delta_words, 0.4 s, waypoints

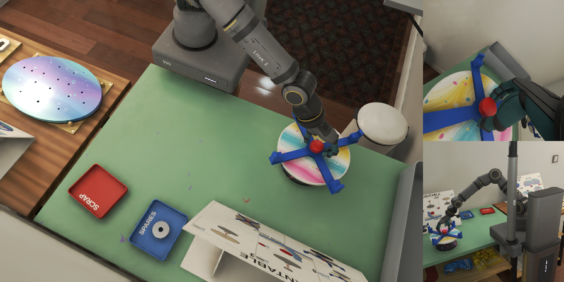R 306 736 387, -1 100 1, 84 1 -54, 43, tips 13 11 105, 18 68 105, 4 67 105. Base. Camera 851, 3 88 47, 100 -3 0

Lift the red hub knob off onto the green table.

R down 1 tipaway 0 close 13t500509500i500491500m500492500 B500500500
